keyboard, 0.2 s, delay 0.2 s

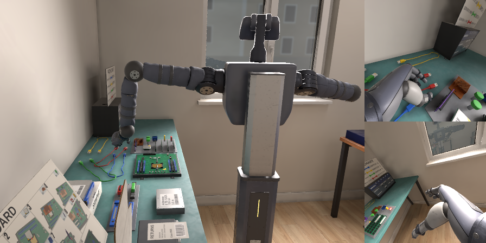R 424 297 1679, -82 57 -5, -6 0 100, 96, tips 15 -12 123, 21 106 124, 4 106 125, -13 107 122, -28 104 102. L -320 510 1510, 23 67 70, 95 0 -31, 16, tips 15 -25 124, 15 -69 125, 6 -43 74, -10 -40 66, -22 -39 60. Base. Camera 577, 0 25 97, 100 -1 0

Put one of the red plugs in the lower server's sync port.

L> a3 f7 w10
